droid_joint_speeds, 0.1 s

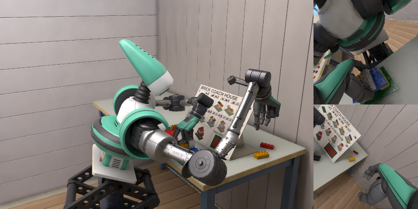R joints 95 62 -26 99 93 -104 -3, 524 -310 1030, 0 1 -100, 80 60 0, 44, tips 15 17 124, 24 77 125, 6 77 125, -10 40 66, -22 39 60. L joints 97 26 -69 115 122 -98 -69, 323 2 839, 0 0 -100, 96 28 0, 59, tips 15 -10 124, 23 -84 125, 7 -84 125, -10 -44 56, -22 -42 51. Torso joints 92. Base. Camera -50 -1238 1426, 19 94 -30, 98 -20 -1

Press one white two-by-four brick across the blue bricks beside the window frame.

[0.00, 0.00, 0.00, 0.01, 0.00, 0.00, 0.00, 0.54, 0.000, 0.000, 0.000, 0.000, 0.000, 0.000, 0.000, 0.000, 0.000, 0.000, 0.000, 0.000, 0.000, 0.000, 0.000, 0.02, -0.01, 0.02, -0.01, 0.02, -0.01, 0.02, 0.37, -0.004, 0.010, 0.001, 0.000, 0.000, 0.000, 0.001, -0.018, 0.002, 0.000, 0.000, 0.000, 0.000, 0.000, 0.000, 0.001, 0.000, 0.000, 0.00]
